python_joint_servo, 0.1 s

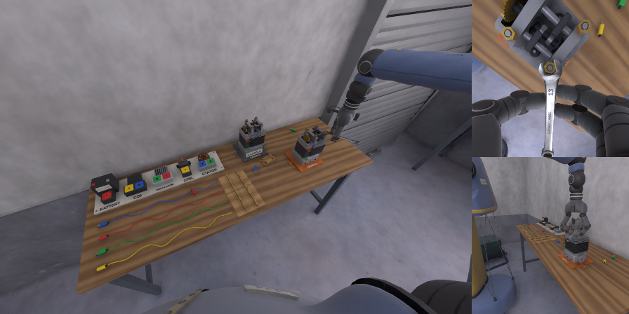R joints 104 59 -114 89 -77 5 153, 786 -555 200, 2 -2 -100, 84 -55 2, 10, tips 0 -17 158, 15 16 159, -15 15 159. Torso joints 766. Base. Head -4 47. Camera 136 -14 800, 67 -4 -74, -6 -100 -1
arm.servo_j([1.809, 1.026, -1.997, 1.555, -1.343, 0.096, 2.667])
arm.gripper.move(0.010)
arm.move_thumb(0.000, -0.017, 0.158)
arm.move_index(0.015, 0.016, 0.159)
arm.move_middle(-0.015, 0.015, 0.159)
torso.move(0.766)
base.move(0.000, 0.000, 0.000)
head.move(-0.063, 0.829)

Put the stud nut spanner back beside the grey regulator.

arm.servo_j([1.809, 1.026, -1.998, 1.549, -1.341, 0.100, 2.631])
arm.gripper.move(0.000)
arm.move_thumb(0.000, -0.011, 0.155)
arm.move_index(0.015, 0.011, 0.157)
arm.move_middle(-0.015, 0.009, 0.156)
head.move(-0.060, 0.828)
